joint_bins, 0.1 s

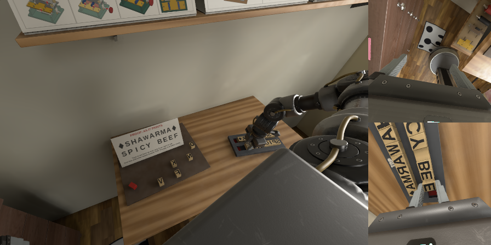R joints 62 85 -108 100 -38 -14 35, 314 -602 47, 13 -6 -99, -90 42 -14, 29. L joints -59 141 26 128 -42 -4 163, 400 345 204, 0 0 -100, 0 -100 0, 110. Torso joints 848. Base. Head -35 47. Camera 116 -46 743, 56 -39 -73, -57 -82 0

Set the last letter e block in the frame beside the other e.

141 121 116 116 119 141 129 44 128 129 128 127 128 129 128 255 128 128 128 128 128 128
